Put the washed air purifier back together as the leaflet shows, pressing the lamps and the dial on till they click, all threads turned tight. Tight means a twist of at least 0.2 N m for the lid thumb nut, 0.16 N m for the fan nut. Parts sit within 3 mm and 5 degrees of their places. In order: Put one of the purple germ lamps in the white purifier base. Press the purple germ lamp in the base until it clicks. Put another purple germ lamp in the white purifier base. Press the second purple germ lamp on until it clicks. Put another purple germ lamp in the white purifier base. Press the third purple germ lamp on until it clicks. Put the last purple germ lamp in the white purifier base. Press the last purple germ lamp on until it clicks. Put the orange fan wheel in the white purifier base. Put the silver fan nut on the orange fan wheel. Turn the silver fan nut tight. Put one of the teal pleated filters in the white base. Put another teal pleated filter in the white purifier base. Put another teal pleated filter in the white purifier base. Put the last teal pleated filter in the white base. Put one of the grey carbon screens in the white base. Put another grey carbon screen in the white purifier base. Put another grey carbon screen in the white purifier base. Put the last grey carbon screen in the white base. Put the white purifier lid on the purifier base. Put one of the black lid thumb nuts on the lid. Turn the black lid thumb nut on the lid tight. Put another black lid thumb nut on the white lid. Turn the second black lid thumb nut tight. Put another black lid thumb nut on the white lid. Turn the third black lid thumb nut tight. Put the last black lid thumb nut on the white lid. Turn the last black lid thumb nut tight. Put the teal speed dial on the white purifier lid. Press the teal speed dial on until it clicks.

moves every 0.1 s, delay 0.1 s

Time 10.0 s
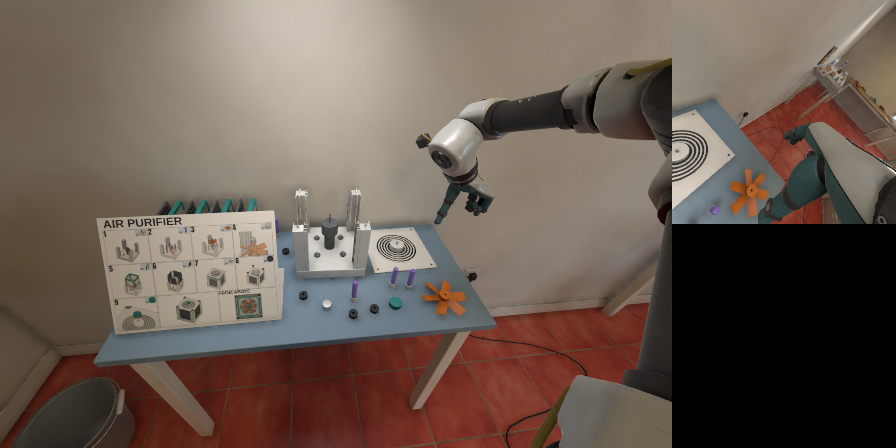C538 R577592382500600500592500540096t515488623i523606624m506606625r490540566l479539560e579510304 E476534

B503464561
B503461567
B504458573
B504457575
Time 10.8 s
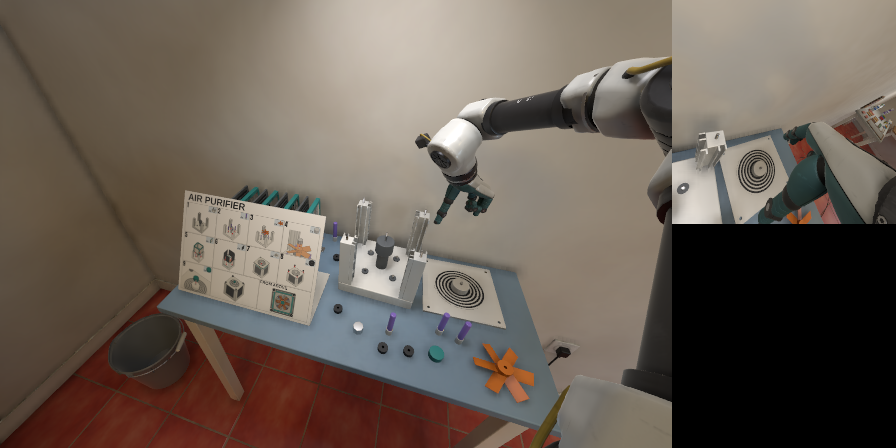C538 R576593381500600500592500540096t515488623i523606624m506606625r490540566l479539560e577510303 E476534

B502474546
B501481535
B501488522
hold
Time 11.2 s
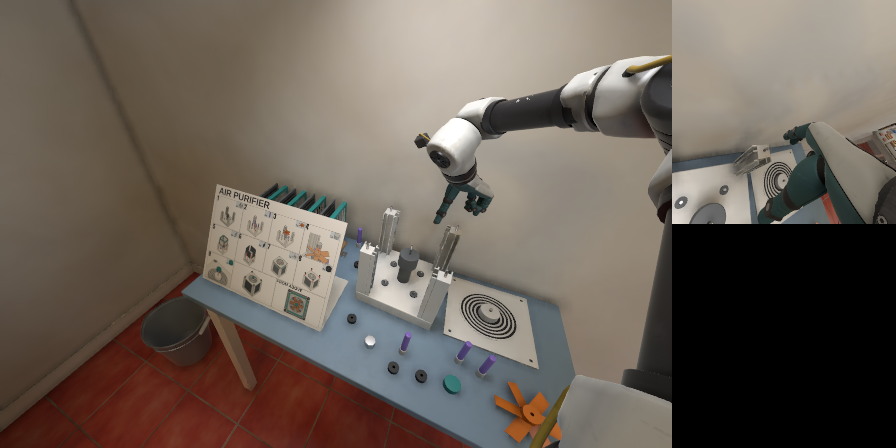C538 R576593381500600500592500540096t515488623i523606624m506606625r490540566l479539560e577509302 E476534

hold
hold
hold
hold
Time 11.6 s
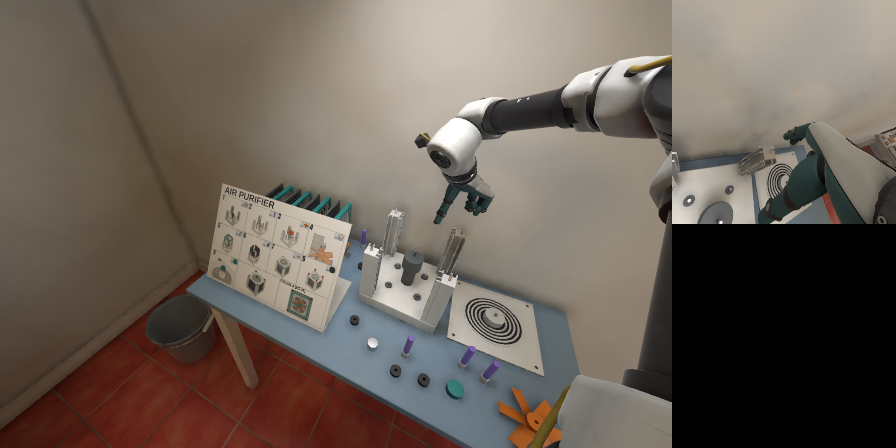C538 R576592381500600500592500540096t515488623i523606624m506606625r490540566l479539560e578509303 E476534

hold
hold
hold
hold
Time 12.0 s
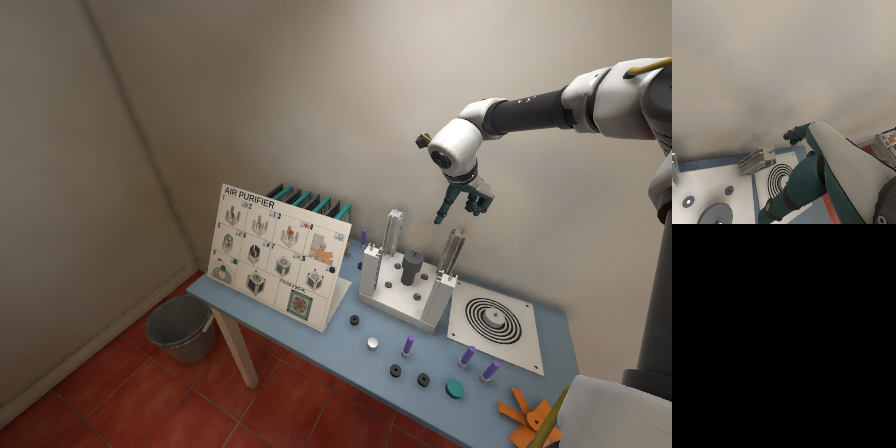C538 R577593381500600500592500540096t515488623i523606624m506606625r490540566l479539560e578510303 E476534

R499501498
R500509499e502512502
R500516499e503520502
R499519499e504524502
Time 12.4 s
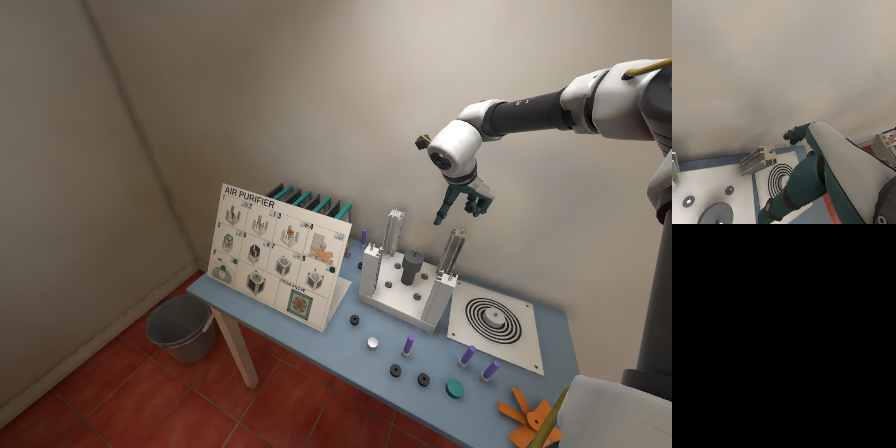C538 R577593381500600500592500540096t515488623i523606624m506606625r490540566l479539560e578510303 E476534

R499510499e504518500
hold
hold
hold
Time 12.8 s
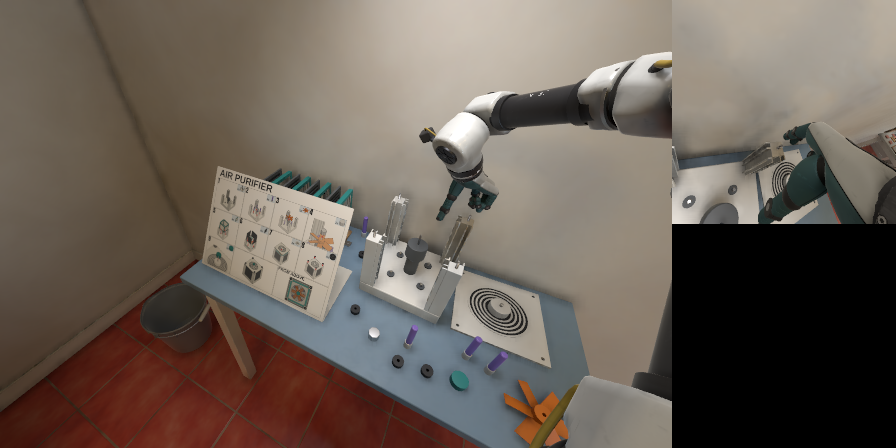C540 R578592378500600500592500540096t515488623i523606624m506606625r490540566l479539560e581509299 E476534

hold
hold
R499498499500498500500t500504501i500494501m500495500
R498496498500496500500t500512501i500485501m500488500
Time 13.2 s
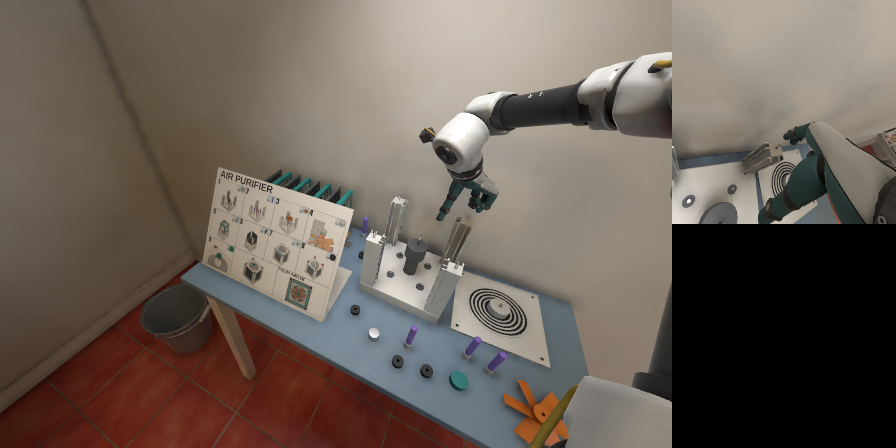C539 R578592378500600500592500540096t515488623i523606624m506606625r490540566l479539560e581509300 E476534

R494496497500492500500i500486501m500488500
R488498497500488500500t500511500i501496500m500489500
R481503496500485500500t500505500i501498500m500495500
R475509495500484500500t500507501i500497500l500500499
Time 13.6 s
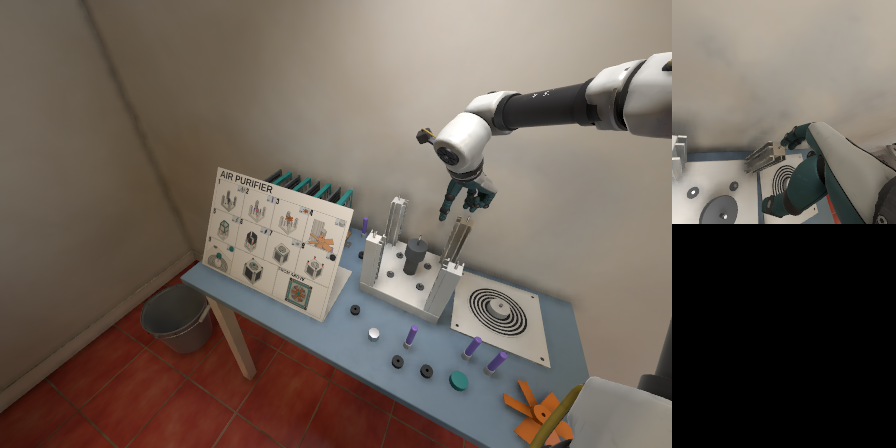C539 R576591378500600500586500550077t515500624i523591626m506593625r490540566l479539560e582509298 E476534

R473513496500483500500t501520500i499488500m500491499r500500497l500500498
R473515497500483500500t499500500i500499500m500499500r500500499l500500499
R476515496500483500500t500495499r500500501l500500501
R481514495500484500500l500500501
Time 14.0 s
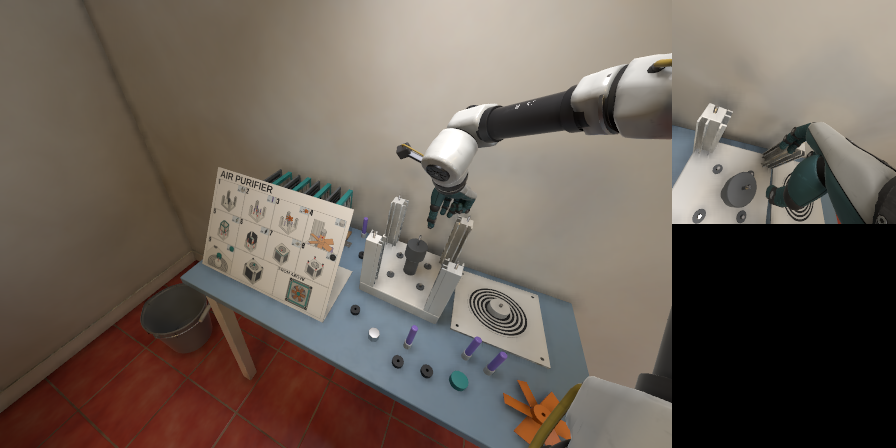C539 R565597377500600499571500570056t516514625i523584626m506586625r490540565l479539559e580507299 E476534

R487513495501485501500i500502500r500500501
R491514496501487501500t500498500
R495511498500490500500
R498508498500494500500
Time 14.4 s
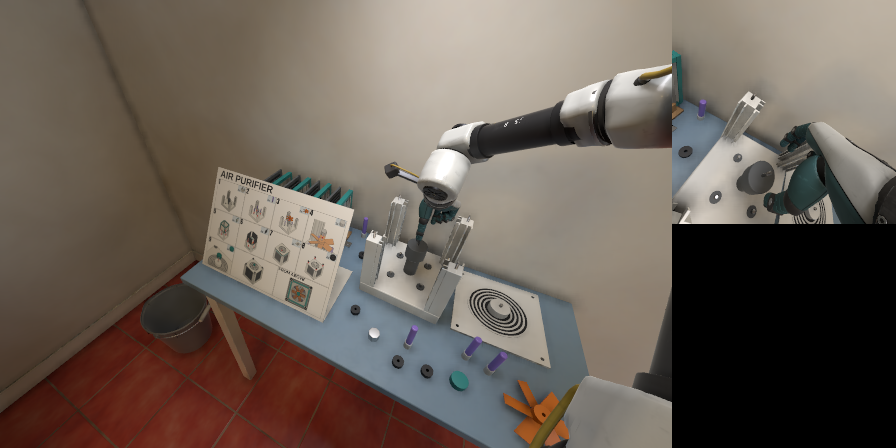C539 R559604375500600500554500584070t515504624i524589626m506590625r490540566l479539560e580509300 E476534

hold
R499500498500499500500
R499498499
hold
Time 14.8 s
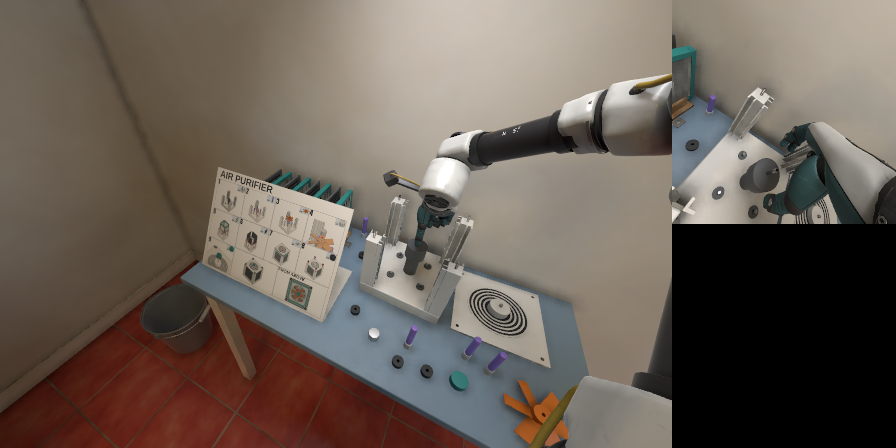C539 R558607375500600500549500587071t515503624i524590626m506590625r490540566l479539560e581510300 E476534

R500498499
hold
R500498499
R500498499
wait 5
R499503498
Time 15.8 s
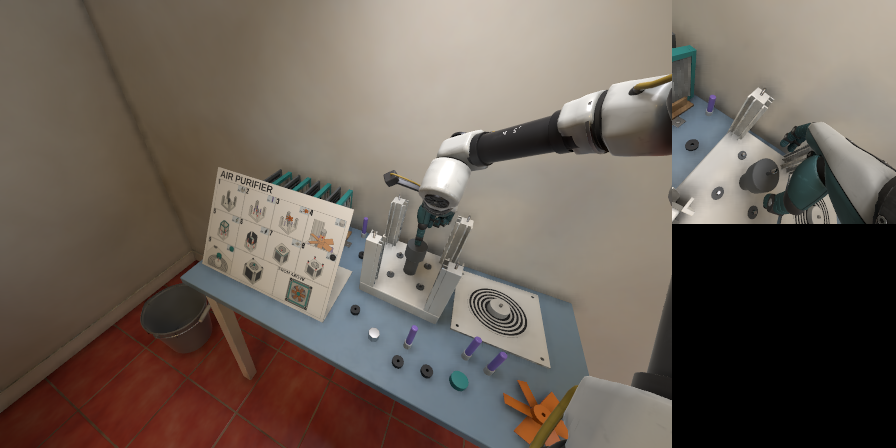C539 R558607375500600500549500587071t515503624i524590626m506590625r490540566l479539560e581510300 E476534

R499508498
R499515498
R499521498
R499523498
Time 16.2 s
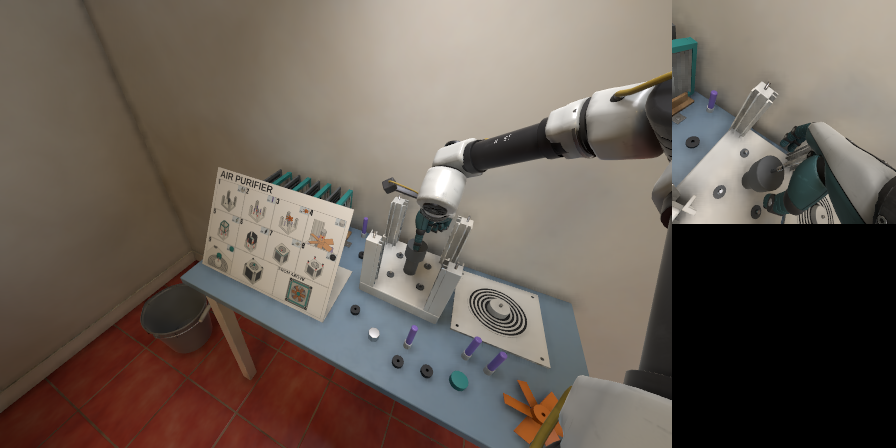C539 R558612375500600500549500587071t515503624i524590626m506590625r490540566l479539560e580511302 E476534

R499521498
R499516498501500500500
R499511498
R499505498
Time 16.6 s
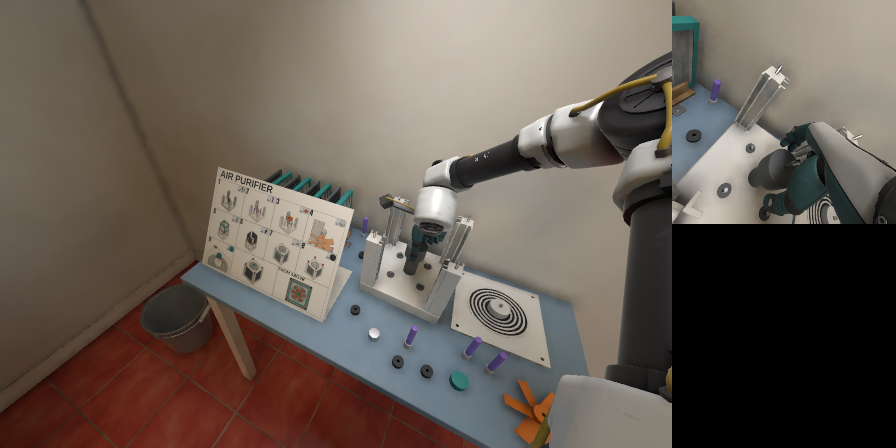C539 R558621375500600500549500587071t515503624i524590626m506590625r490540566l479539560e576514307 E476534

hold
hold
Rt500506500i500496500m500495500
hold
Rt500506500m500495500
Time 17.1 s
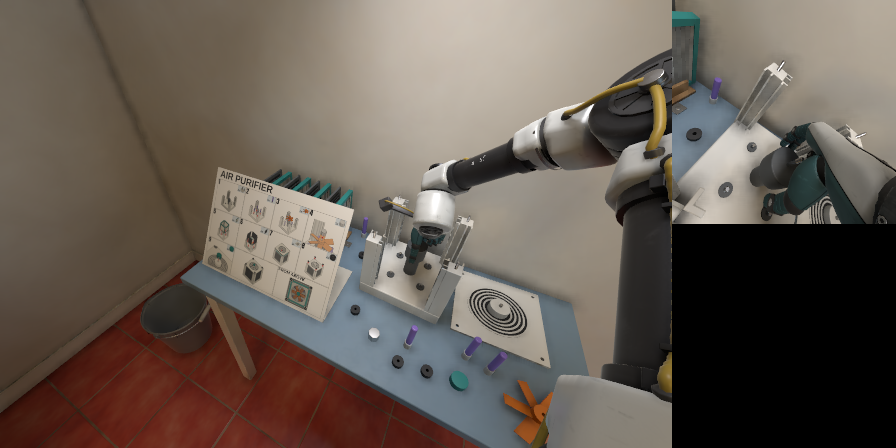C539 R558622375500600500549500587069t515504624i524589626m506589625r490540566l479539560e575515308 E476534

Rt500505500i500496500m500495500
Rt500505500i500496500m500495500
Rt500504500i500496500m500495500
Rt500504500i500495500m500495500
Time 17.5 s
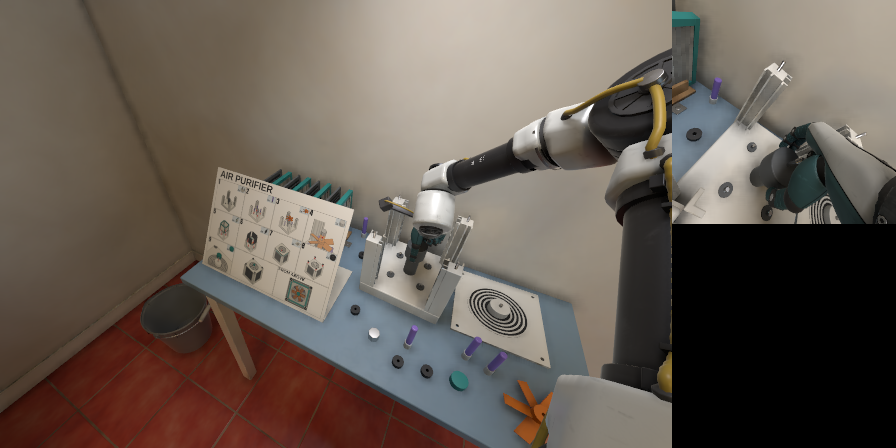C539 R558622375500600500549500587056t515512624i524583626m506582625r490540566l479539560e575515308 E476534

Rt500499500m500495500
Ri500495500m500495500
Ri500495500m501500500
Ri500494500m500501500
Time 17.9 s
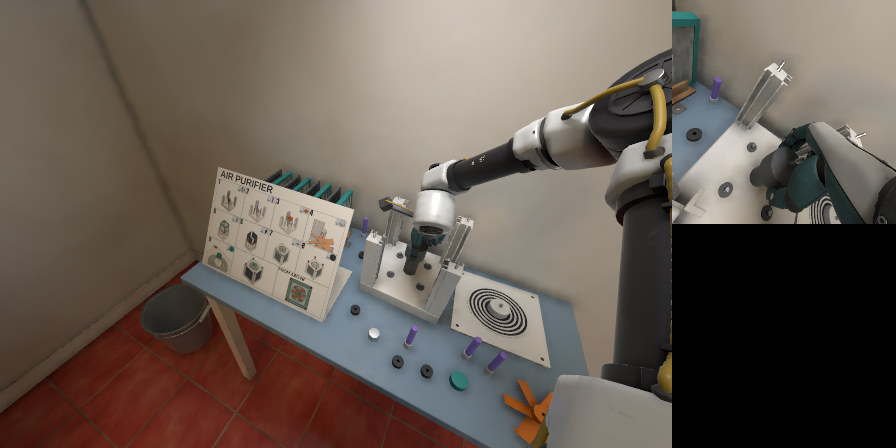C539 R558622375500600500549500587051t515512624i524578626m506577626r490540566l479539560e575515308 E476534

Rt500510499i500496499m500495498r500500499
Rt502529495i499487497m499485496r500500497l500501498
Rt504544486i498478494m499478492l501500497
Rt505548483i497475493m499476491r500500497l501501497
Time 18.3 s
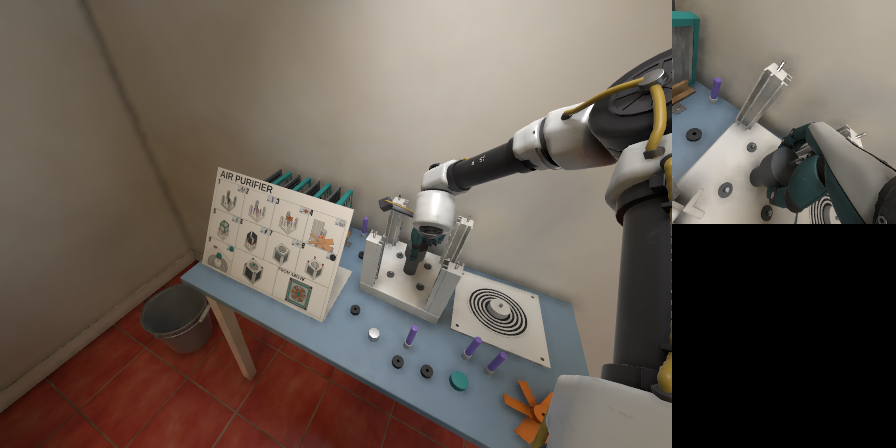C539 R558622375500600500549500587047t515514624i524576625m506576625r490540564l478539558e574515308 E476534

Rt505548482i497473492m500475491r500500497l501501498
Rr500500497l500500498
Rr500500497l500500498
Rr500500497l500500498
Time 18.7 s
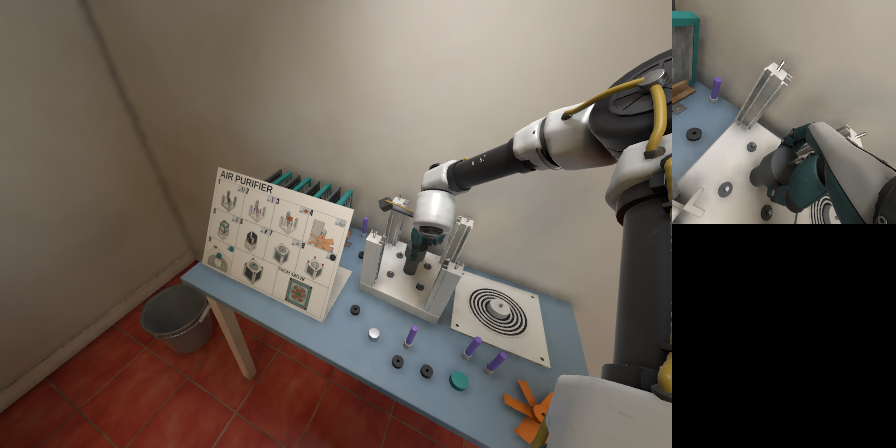C539 R558622375500600500549500587045t515515624i525576625m506575625r490540561l479540555e574515308 E476534

hold
Rr500501497l500501498
hold
hold
R499497497r499501499l500501498
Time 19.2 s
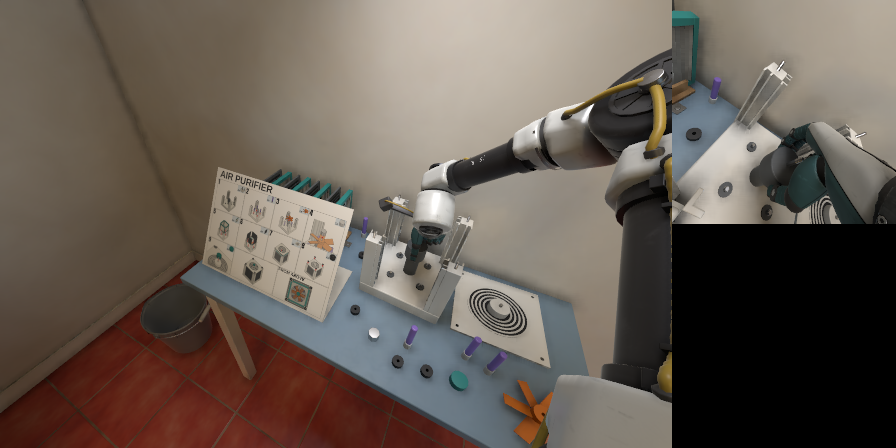C539 R558622375500600500549500587045t515515624i525576625m506575625r491541557l478541552e574515308 E476534

R499496494
R498496490
R497496485i496472492m499474490r500502499
R496496481
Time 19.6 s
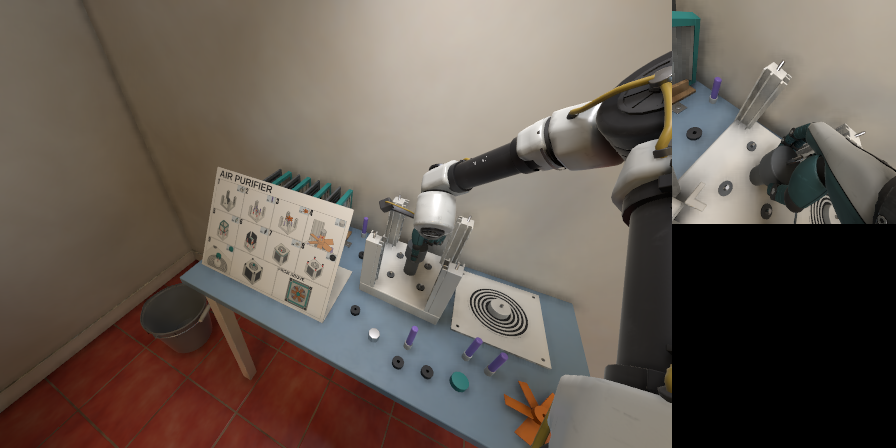C540 R558622373500600501549499587045t516517624i525578626m507577626r490542556l478542551e575514306 E476534

R496497479t504545482i496471492
R496498478
R496499477
R496500478
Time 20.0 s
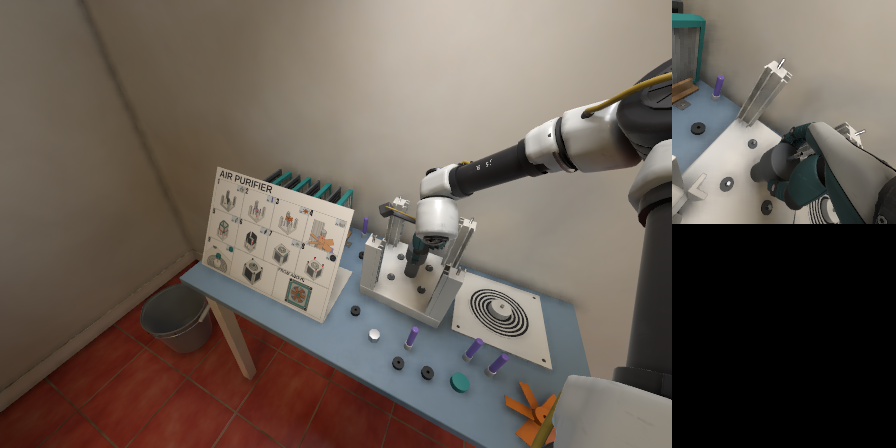C540 R557621368501600502548497588045t518522624i526582626m506580626r490543556l478542550e577513304 E476534

R497502480
R498504486
R498505491
R498504492
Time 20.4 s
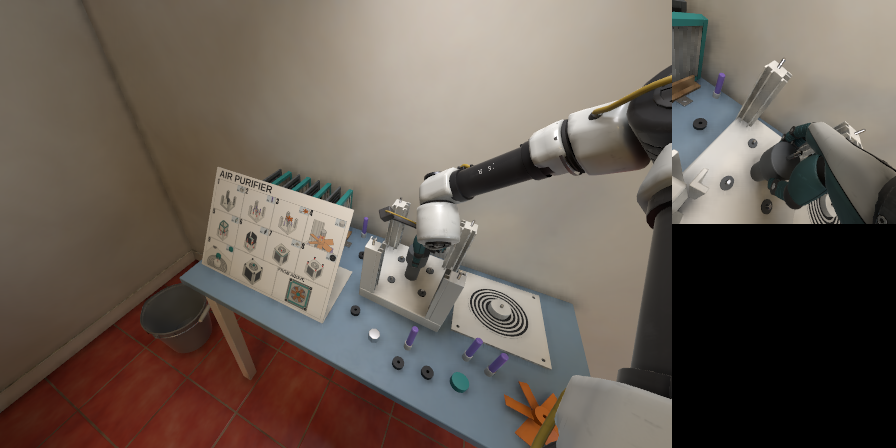C540 R557622365501600502548498588044t518523624i526583626m506581626r490543556l478542550e579513303 E476534

hold
hold
hold
R498500493
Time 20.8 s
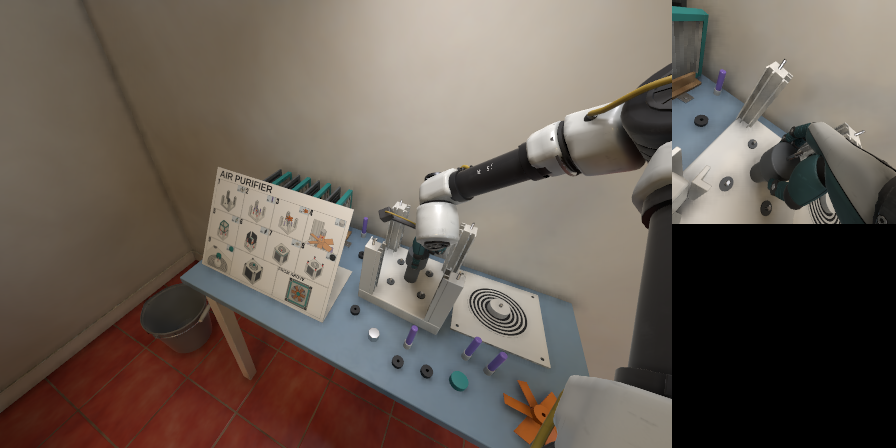C540 R557622366500600501548499588044t518522624i526583626m506580626r490543556l478542550e578513304 E476534

R497499490
R497499487
R496498485
R496498485
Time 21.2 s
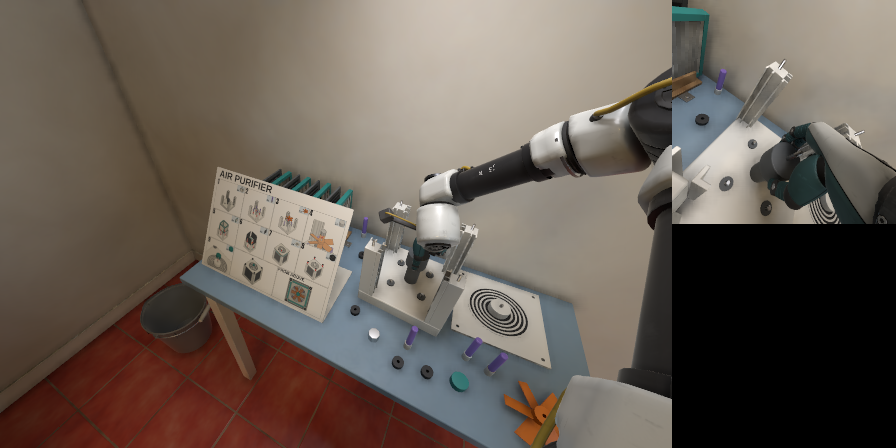C540 R557622364500600501548499587044t518522624i526583626m506580626r490543556l478542550e579513303 E476534

R496499486
R497499490
R498500494
hold
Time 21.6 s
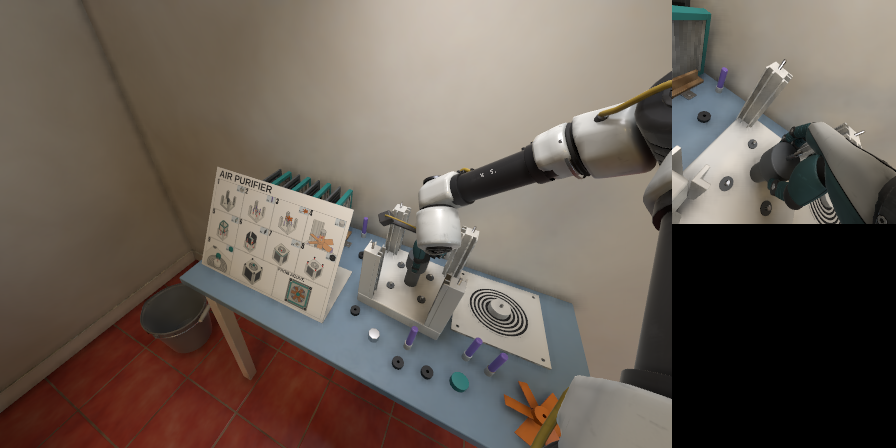C540 R556622362500600501549499587044t518522624i526583626m505580626r490543556l478542550e580513302 E476534

hold
hold
hold
hold
R499498499500500500500
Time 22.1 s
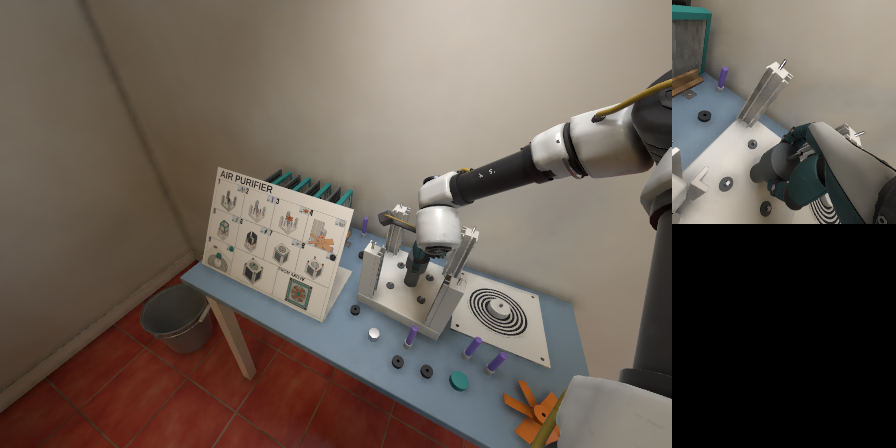C540 R556622363500600501548499587044t518521624i526582626m505579626r490543556l478542550e580513303 E476534

hold
Rt503544481i496470493m500472490
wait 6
Rt501524494i497485498m500486496
Rt500501500i500500501m500499500
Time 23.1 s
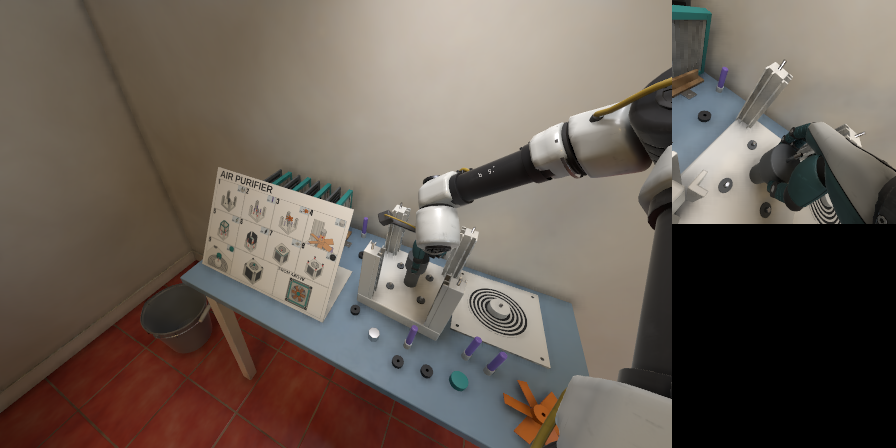C539 R556622363500600501549499587044t518520624i526580626m505578626r490543556l478542550e579513304 E476534

Rt500498500i500502500m500502500
Rt500497500i501504500m500504500
Rt500488499i500510499m500509499r500499502l500499501
Rt498482499i499514499m501515499r500496504l501498505
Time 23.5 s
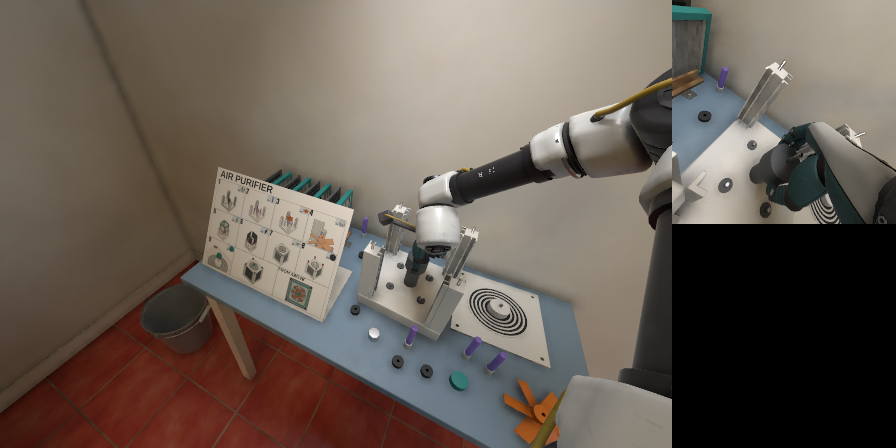C539 R556622363500600501548499587052t517516624i526584626m505582626r490543556l478542551e579513304 E476534

Rt498488500i498508499m501508499r500499505l500499504
Rt498496501i498499500m501502500r500499503l501498504
Rr500501504l500499504
Rt500502500l501499504
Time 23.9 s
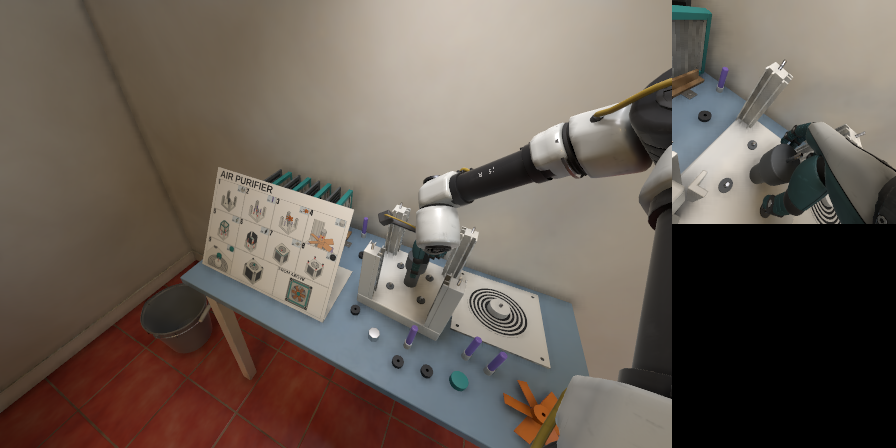C539 R556622363500600501548499587075t515502624i524592625m506591625r490541561l478539556e579513304 E476534

Rt500501500r500501503
Ri500499500r500500502
R499496498l500500501
R499491497r500499501
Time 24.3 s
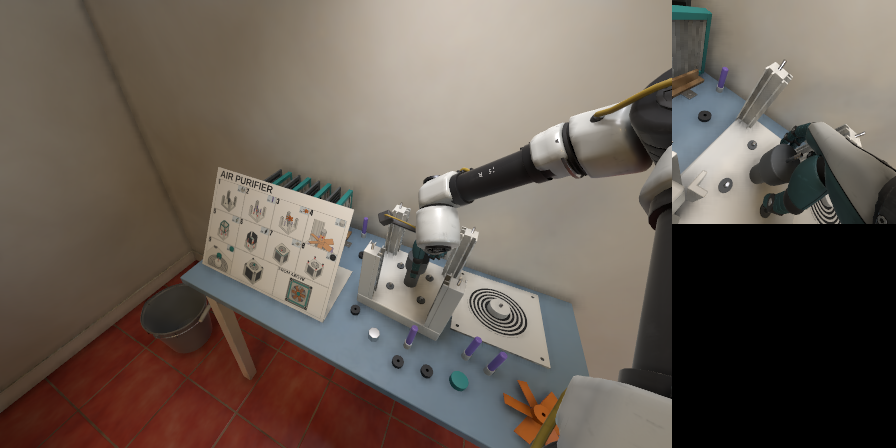C539 R556622363500600501548499587072t515503624i524590626m506591626r490541564l479539559e579513304 E476534

R499481497499500500500r500499501
R499468497
R500458498500501500500
R501451499
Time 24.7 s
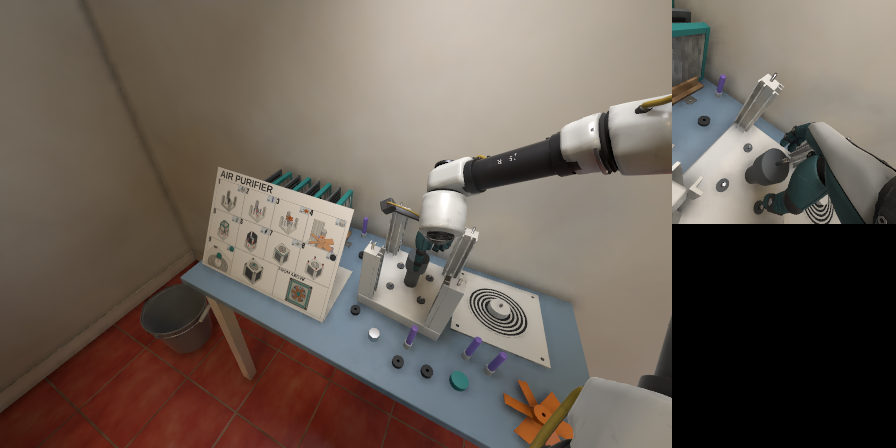C539 R556612362500600500549500587072t515503624i524590626m506591626r490540566l479539560e585512299 E476534

R501451500500502500500
R501453500
R501462500500501500500
R501474500500501500500
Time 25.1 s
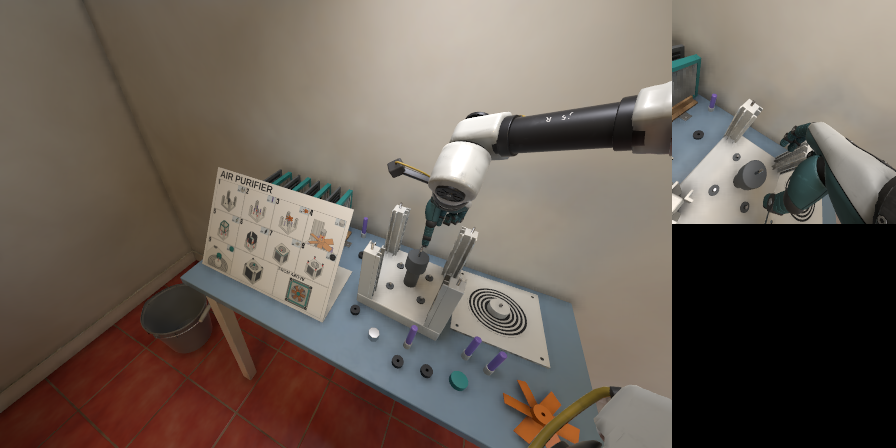C539 R557592363500600500551500586072t515503624i524590626m506591626r490540566l479539560e592509289 E476534

R500485500
R499493499
hold
hold
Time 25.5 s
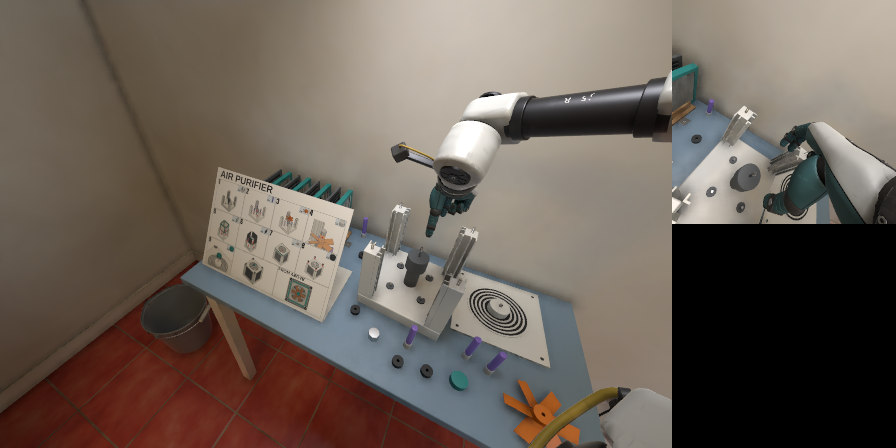C539 R557587363500600500551500586072t515503624i524590626m506591626r490540566l479539560e592507286 E476534

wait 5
B496502496
B486507486
B473515473
B461521462
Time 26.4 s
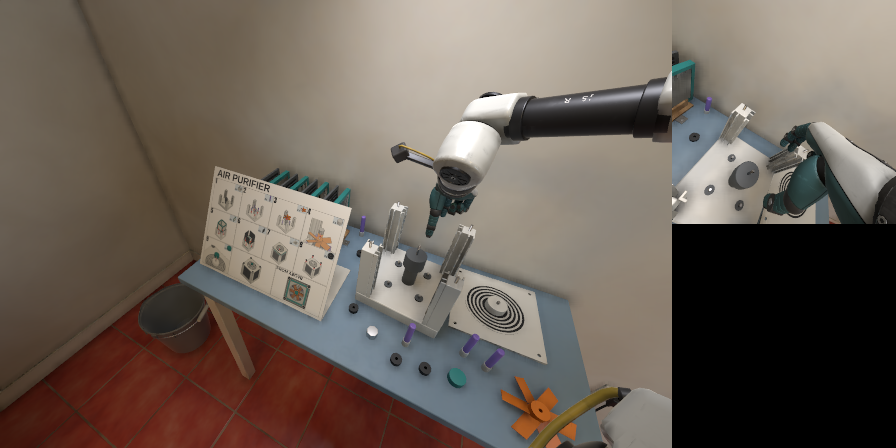C540 R557588362500600499551500586072t515503624i524590626m506591626r490540566l479539560e593507284 E476534

B455525456
B455525457
B461521462
B472515472
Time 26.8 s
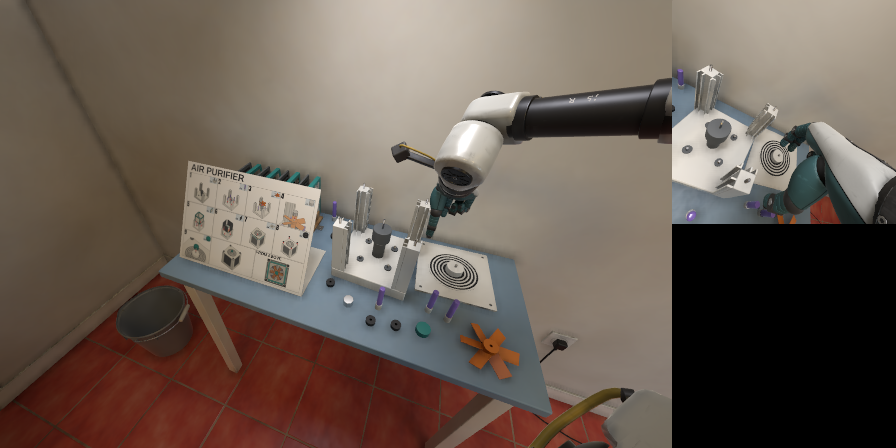C539 R557587362500600501551499586072t515503624i524590626m506591626r490540566l479539560e592507287 E476534

B487507486
hold
hold
R498499501
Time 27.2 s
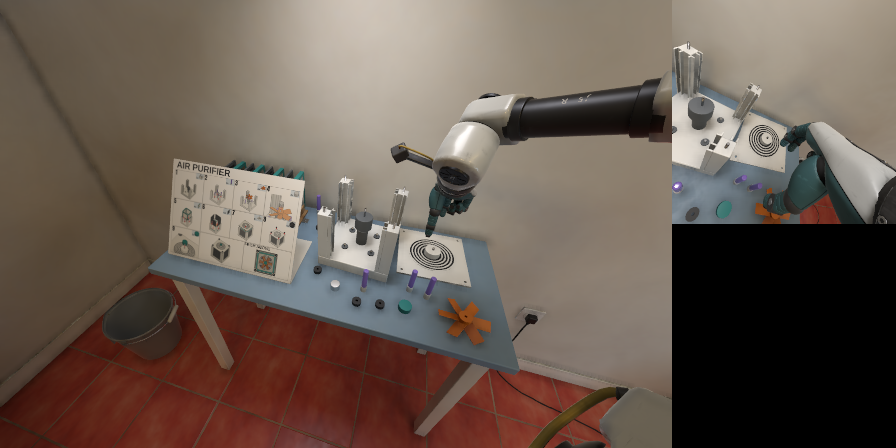C539 R557588364500600500551500586072t515503624i524590626m506591626r490540566l479539560e592507289 E476534

hold
hold
hold
hold
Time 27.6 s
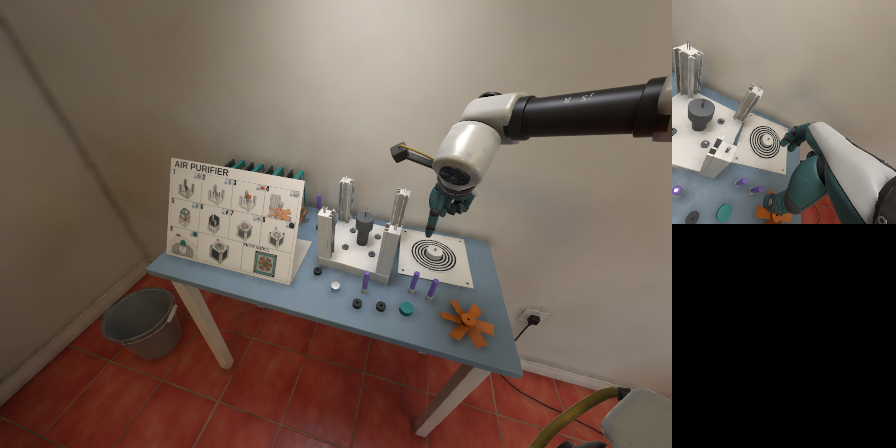C539 R557587363500600500551500586072t515503624i524590626m506591626r490540566l479539560e592507286 E476534

hold
hold
hold
R499504498t500508500i500492500m500492500
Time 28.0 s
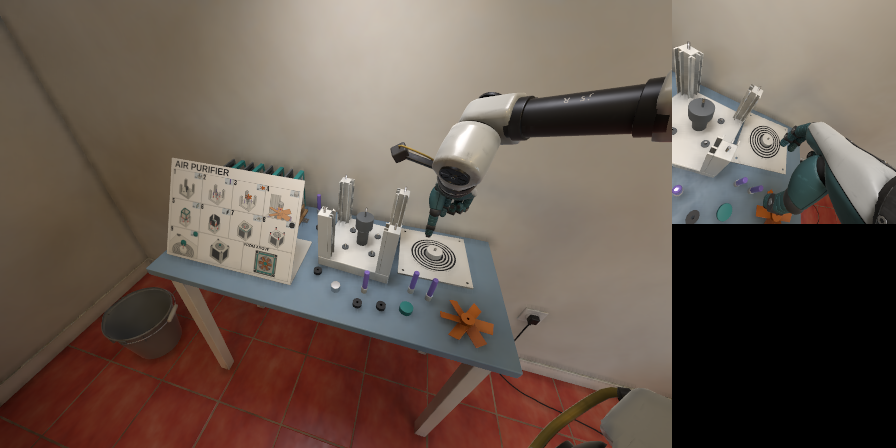C539 R557588363500600500551500586072t515503624i524590626m506591626r490540566l479539560e592507286 E476534

R500512499500501500500t500511500i500489500m500488500
R501524500t500511500i500489500m500488500
R501534501500502500500t500510500i500488500m500488500
R501543501500502500500t500509500i500495500m500494500
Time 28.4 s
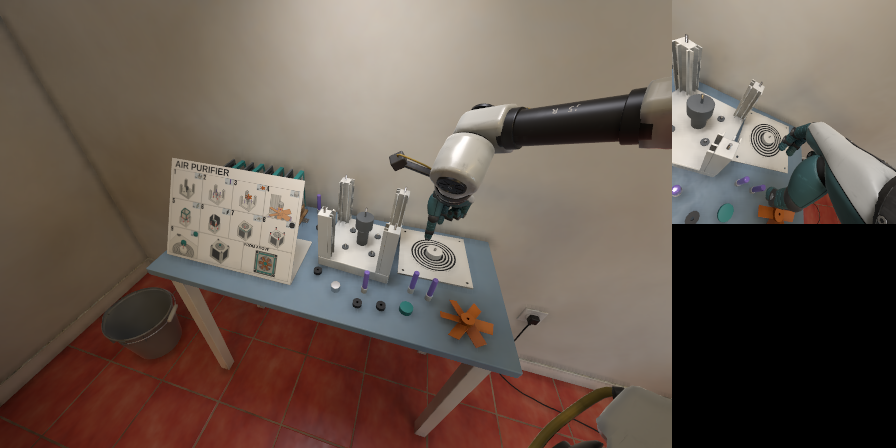C539 R557593363500600500552500585052t515513625i524580626m506580626r490540566l479539560e592508289 E476534

R501545502501502500500t500502500i500495500m500495500
R501544501501502500500t500503500
R501538500500502500500t500504499i499496499m500497499
R500527499t501519496i499490498m500490497r500500498l500501498
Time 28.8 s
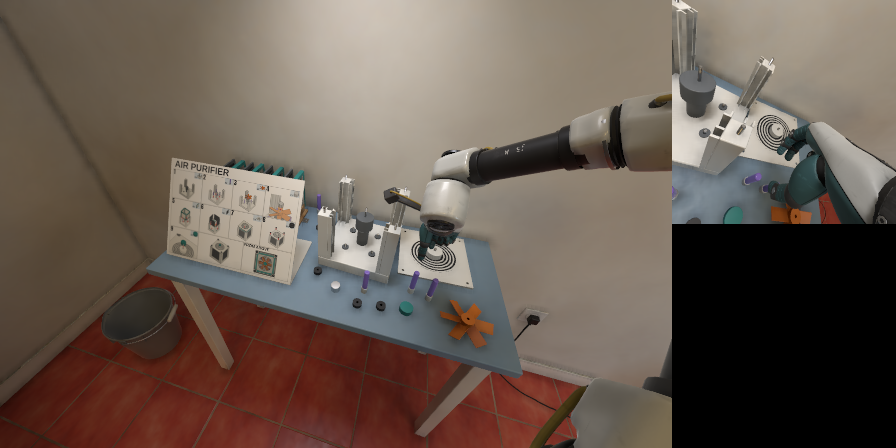C539 R558613364500600500555500584038t515519625i524572626m506572626r490540566l479539560e584512299 E476534

R500515499t500506499i500496499m500497499r499500500l501500500
R500505499t500497501i500503501m500503501r500500501l500500501
Rt499491502
R499498498
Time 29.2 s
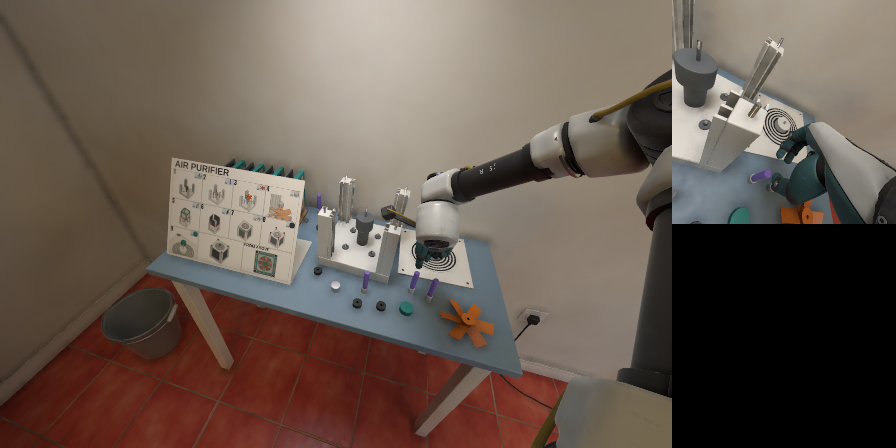C539 R559622364500600500556500583024t515528623i524567625m506568625r490540565l479539559e580514304 E476534

hold
hold
hold
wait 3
R499504499
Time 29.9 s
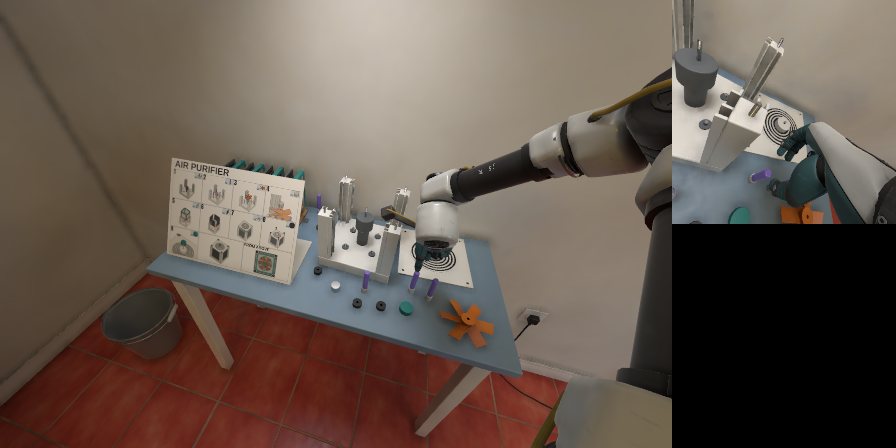C539 R558622364500600500556500583033t515523624i523571626m506571625r490540566l478539560e579514304 E476534

R499511499
R500519499
R499523499
R499521498
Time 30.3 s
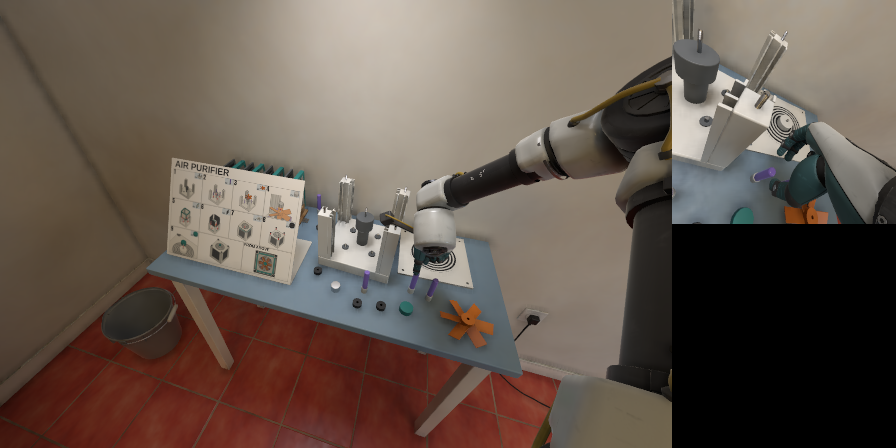C539 R558627364500600500556500583034t515523624i523571626m506571625r490540566l478539560e576515308 E476534

R499514498
R500506498
R500501498
hold
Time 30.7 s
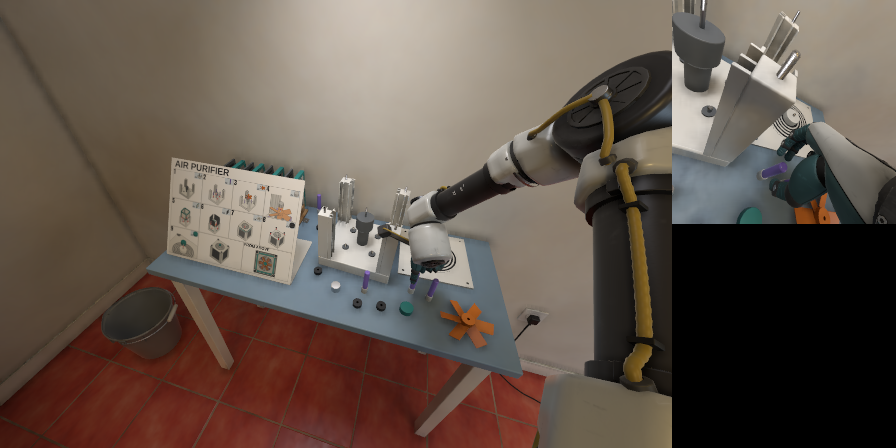C540 R558635364500600500556500583034t515523624i523571626m506571625r490540566l478539560e570518312 E476534

hold
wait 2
R500497500
hold
hold
